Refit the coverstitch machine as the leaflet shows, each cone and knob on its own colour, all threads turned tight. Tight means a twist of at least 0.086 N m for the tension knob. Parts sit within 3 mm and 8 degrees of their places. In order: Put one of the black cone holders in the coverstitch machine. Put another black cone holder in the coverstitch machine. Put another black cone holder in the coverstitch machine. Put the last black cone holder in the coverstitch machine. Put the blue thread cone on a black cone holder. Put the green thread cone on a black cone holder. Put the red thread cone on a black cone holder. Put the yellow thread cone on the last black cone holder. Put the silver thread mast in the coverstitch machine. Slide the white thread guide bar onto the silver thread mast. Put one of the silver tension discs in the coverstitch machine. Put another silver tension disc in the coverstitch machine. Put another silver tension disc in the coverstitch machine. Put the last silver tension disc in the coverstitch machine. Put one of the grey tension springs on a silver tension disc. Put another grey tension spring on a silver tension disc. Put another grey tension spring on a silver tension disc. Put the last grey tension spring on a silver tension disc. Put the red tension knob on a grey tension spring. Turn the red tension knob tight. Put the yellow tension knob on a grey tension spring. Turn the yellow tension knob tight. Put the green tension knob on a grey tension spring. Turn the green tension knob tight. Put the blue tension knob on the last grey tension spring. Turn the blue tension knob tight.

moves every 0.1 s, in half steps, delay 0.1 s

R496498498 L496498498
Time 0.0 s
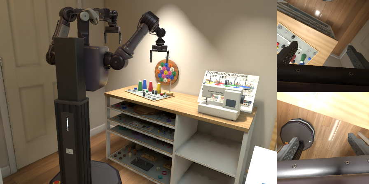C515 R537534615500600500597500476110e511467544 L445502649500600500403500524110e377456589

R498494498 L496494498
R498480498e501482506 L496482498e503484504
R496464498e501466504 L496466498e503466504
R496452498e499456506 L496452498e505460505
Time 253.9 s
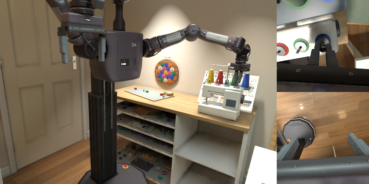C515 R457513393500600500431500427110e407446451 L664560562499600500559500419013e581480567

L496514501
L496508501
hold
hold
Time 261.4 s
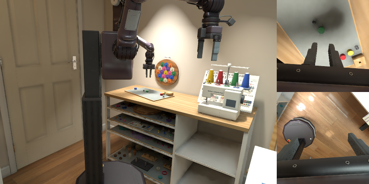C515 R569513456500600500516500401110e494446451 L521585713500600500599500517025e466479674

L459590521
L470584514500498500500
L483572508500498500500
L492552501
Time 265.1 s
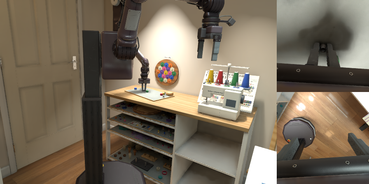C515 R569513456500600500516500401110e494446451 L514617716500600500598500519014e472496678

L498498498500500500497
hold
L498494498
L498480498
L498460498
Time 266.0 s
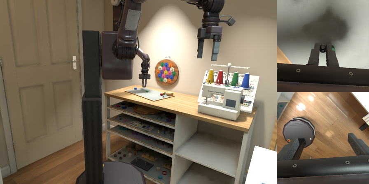C515 R569513456500600500516500401110e494446451 L515601716500600500598500519013e465487677

L523398493
L528400489e513444479
L532402488500502500500
L532404488
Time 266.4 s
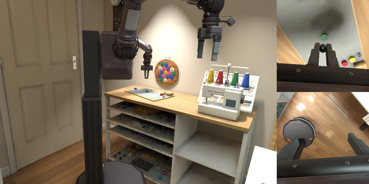C515 R569513456500600500516500401110e494446451 L521579715500600500598500519013e466475673

L534404488
L534408488
L529420492500502500500
L523434493
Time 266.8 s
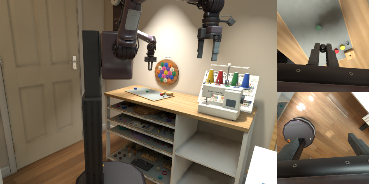C515 R569513455500600500516500401110e494446451 L530556712500600500598500518013e470466667

L515452494
L509470495
L502484498
hold
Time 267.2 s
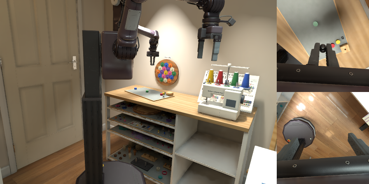C515 R569513455500600500516500401110e494446451 L533549712500600500598500518013e473463665

hold
L498498498
hold
B500500498
B500500491
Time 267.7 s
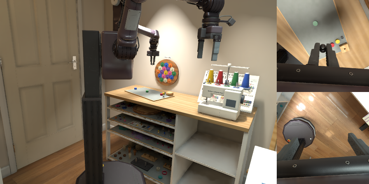C515 R569513455500600500516500401110e494446451 L533549711500600500599500517013e473463665

B500500481
B500500471
B500500462
B500500453
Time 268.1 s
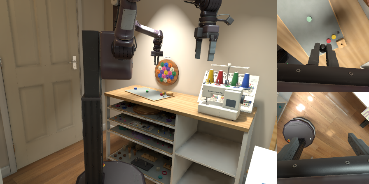C515 R561513446500600500508500400110e485446448 L547549704500600500600500509013e483463663

B500500446
B500500439
B500500433
B499500429
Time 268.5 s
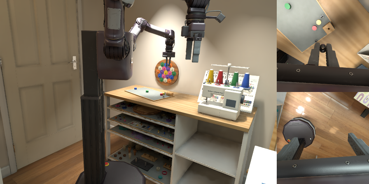C515 R541513428500600500489500401110e466446443 L575549684500600500600500490013e504463655

B499500426
B500500423
B500500422
B500500422
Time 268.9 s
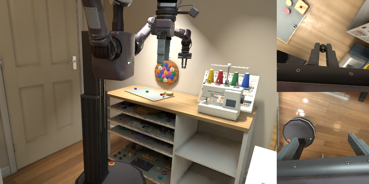C515 R510513410500600500466500406110e442446443 L603549652500600500594500467013e528463640

B500500424
B500500427
B500499431
B500500436
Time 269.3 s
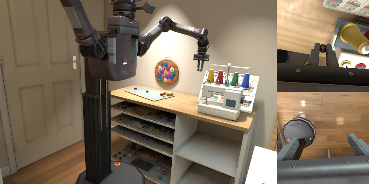C515 R478513401500600500445500416110e418446448 L623549614500600500585500447013e548463620

B500500442
B499500449
B500500458
B500500467
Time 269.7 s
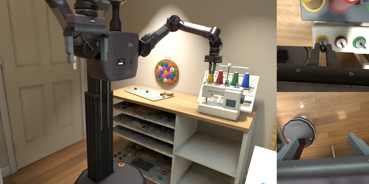C515 R454513399500600500433500426110e403446455 L632549586500600500575500434013e558463604

B500500476
B500500485
hold
hold
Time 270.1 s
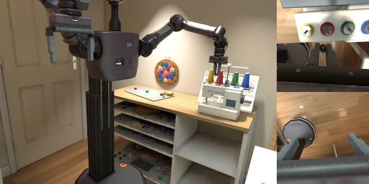C515 R446513399500600500429500430110e398446458 L634549577500600500571500430013e561463599

hold
hold
hold
L498498500
L510502497
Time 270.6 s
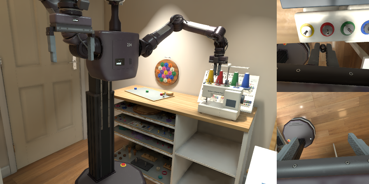C515 R447513399500600500429500429110e399446458 L634549577500600500571500430013e561463599

L527506493
L544512487500498500500
L557516481
L555516479
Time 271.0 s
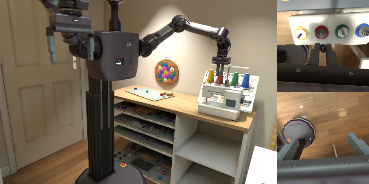C515 R446513399500600500429500430110e399446458 L642551575500600500572500431013e568467588

L545510479
L528506485
L515502490
hold
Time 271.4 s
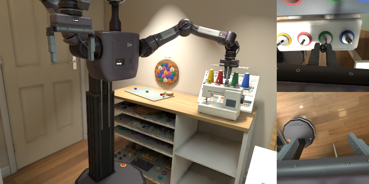C515 R447513399500600500429500429110e398446458 L651554571500600500572500431013e572472579

L500498498
L498498500
hold
hold
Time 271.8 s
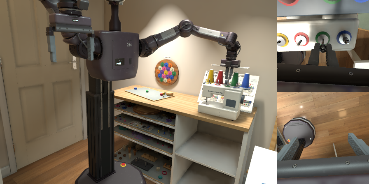C515 R446513399500600500429500430110e399446458 L652554570500600500572500431013e572473579

L498500502
L500502502
L498504502
L498506502
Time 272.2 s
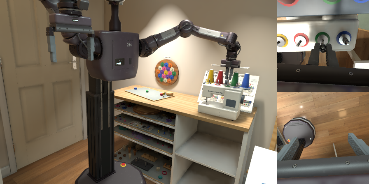C515 R446513399500600500429500430110e399446458 L652555571500600500572500431013e573473579

L496510501
L496510501
L496506500
hold
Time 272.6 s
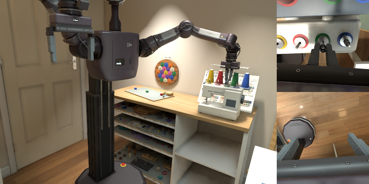C515 R447513399500600500429500430110e399446458 L652557571500600500572500431013e573474580

hold
hold
L498508502
L498518502
L498520502
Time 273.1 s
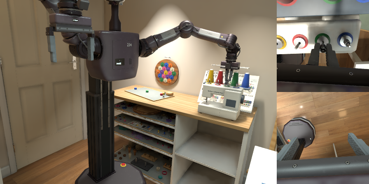C515 R446513399500600500429500430110e399446458 L652559571500600500572500431013e573475580

L498518502
L496514500
L496510500
L498504502
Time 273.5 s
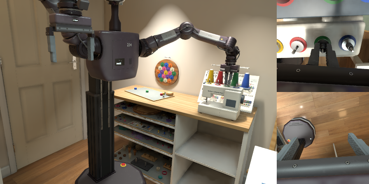C515 R447513399500600500429500430110e399446458 L652563571500600500572500431013e574476581

L498500502
hold
hold
L496498500500500500512
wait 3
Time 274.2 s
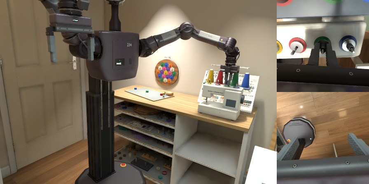C515 R447513399500600500429500429110e399446458 L652563571500600500572500431013e574477580

hold
L498498502
L498488502
L496470501
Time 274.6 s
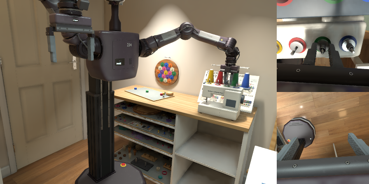C515 R447513399500600500429500430110e399446458 L652562571500600500572500431025e574476580

L496448501
L493430505
L484432518
L471454537
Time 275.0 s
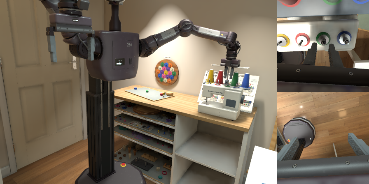C515 R447513399500600500429500430110e399446458 L651549572500600500572500431025e571470580

L461482558
L450502576
L443514586
L441520585
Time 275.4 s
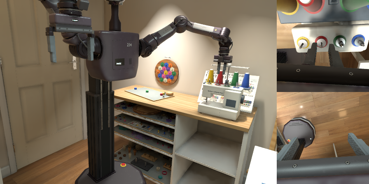C515 R446513399500600500429500429110e399446458 L641549588500600500572500431025e564465596

L441522585
L441522583
L441522583
L441524583
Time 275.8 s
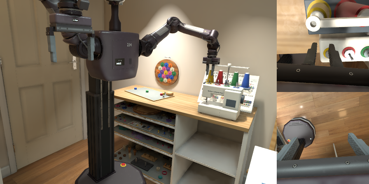C515 R447513399500600500429500430110e399446458 L628554607500600500572500431025e554466614

L441526581
L441528581
L443530584
L443532584
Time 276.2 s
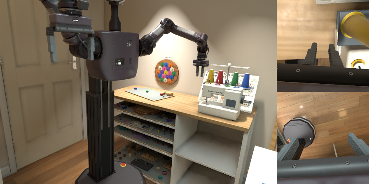C515 R446513399500600500429500430110e399446458 L614562627500600500572500431025e543466624

L443534582
L444534580
L446536580
L446540580
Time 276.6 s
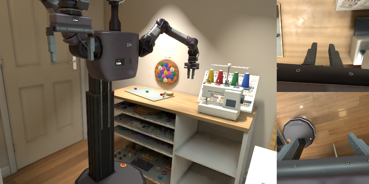C515 R446513399500600500429500430110e399446458 L602571645500600500572500431025e535467630

L446542580
L446542578
L448544576
L448546576
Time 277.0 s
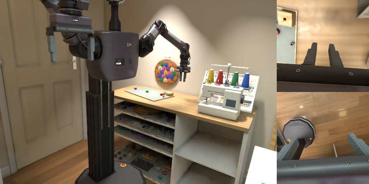C515 R447513399500600500429500430110e399446458 L591581663500600500572500431025e532470633

L446548576
L448548574
L448550574
L448550574
